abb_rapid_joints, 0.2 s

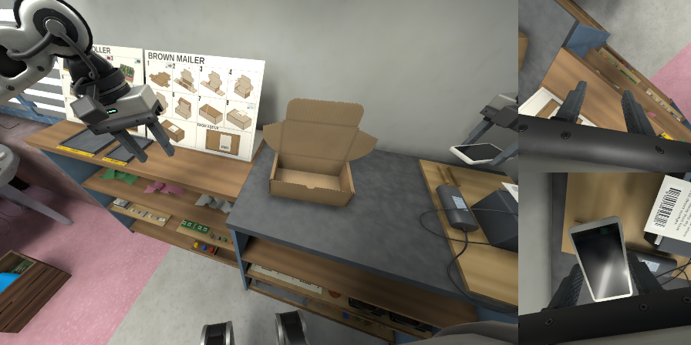R joints 102 80 -96 66 -91 96 -104, 394 -603 950, 0 -1 -100, -100 0 0, 61. L joints 83 44 -65 103 -85 103 -121, 437 167 992, 0 -17 -99, 0 99 -17, 50. Torso joints 359. Base. Camera 120 -10 1234, 69 -9 -72, -13 -99 0
T_ROB_R: MoveAbsJ [102.4,79.8,-96.0,65.6,-90.9,96.2,-104.5], vmax, fine, tool0;
T_ROB_R: g_MoveTo 61.4;
T_ROB_L: MoveAbsJ [83.2,44.5,-64.9,102.7,-84.7,102.8,-121.2], vmax, fine, tool0;
T_ROB_L: g_MoveTo 50.0;
Set_torso [359.4];
Set_base [0.0,0.0,0.0];

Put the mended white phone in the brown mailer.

T_ROB_R: MoveAbsJ [102.9,80.5,-94.1,76.3,-90.1,98.6,-95.4], vmax, fine, tool0;
T_ROB_R: g_MoveTo 51.4;
